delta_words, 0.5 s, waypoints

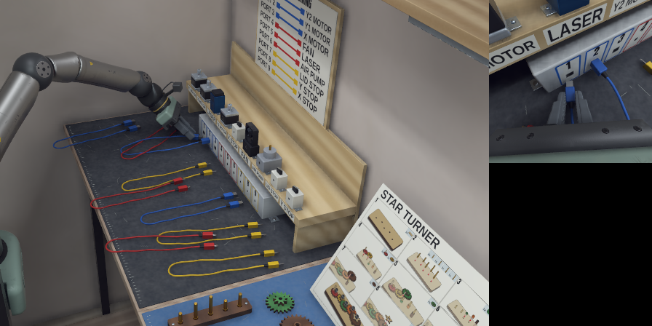R -124 1003 1729, 69 72 -3, -4 0 -100, 15. Camera 1025, 2 54 84, 100 -4 0

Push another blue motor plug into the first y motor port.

R left 33 up 61 away 24 ccw 10 close 15
